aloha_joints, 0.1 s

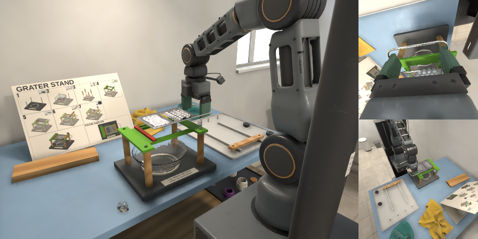R joints 4 4 113 0 63 -92, 437 -26 1037, 1 0 -100, -100 2 -1, 88. Torso joints 472. Base. Camera -163 477 1305, 76 -54 -36, -59 -81 -2
[0.067, 0.075, 1.965, -0.005, 1.094, -1.613, 0.94, 0.472, 0.000, 0.000, 0.000]

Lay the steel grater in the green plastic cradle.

[0.081, 0.086, 2.007, -0.004, 1.044, -1.627, 0.97, 0.472, 0.000, 0.000, 0.000]
